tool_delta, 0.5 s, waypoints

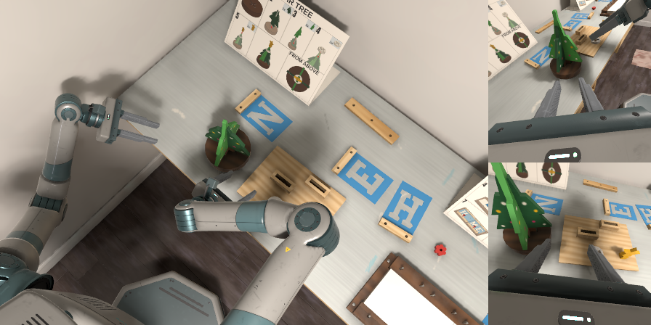R -19 1258 372, 51 68 53, 74 -3 -67, 86. L -293 1220 531, 82 57 -4, -6 0 -100, 42. Base. Camera 1392, -1 94 33, 100 1 0

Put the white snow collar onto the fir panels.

R453596552483505519500 L499500500500500500500
